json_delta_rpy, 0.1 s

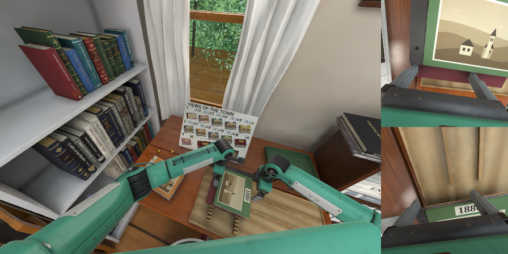R 388 -346 63, 0 8 -100, -89 46 3, 110. L 475 -179 63, -6 -4 -100, -89 46 4, 110. Base. Head -6 45. Camera 137 17 774, 70 -9 -71, -10 -99 2

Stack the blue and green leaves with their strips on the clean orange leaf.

{"right": {"position": {"x": 1.0, "y": 2.4, "z": -0.1}}, "left": {"position": {"x": -1.4, "y": -2.5, "z": -0.3}}}
